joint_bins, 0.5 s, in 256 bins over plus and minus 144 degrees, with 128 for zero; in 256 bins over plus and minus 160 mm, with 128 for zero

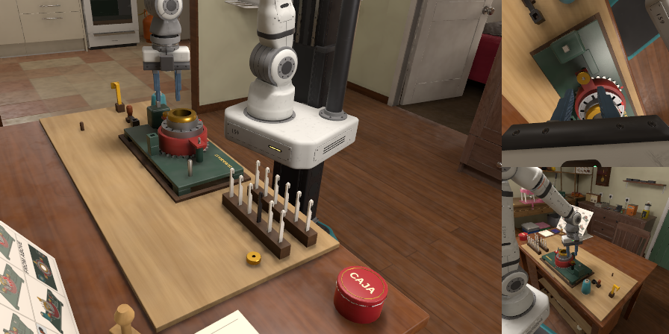R joints 12 1 130 0 49 115, 401 -71 154, 0 0 -100, -80 60 0, 38. Torso joints 384. Camera 1035 734 527, -67 -55 -49, -65 75 5

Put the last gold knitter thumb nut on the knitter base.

113 133 122 128 129 111 87 128
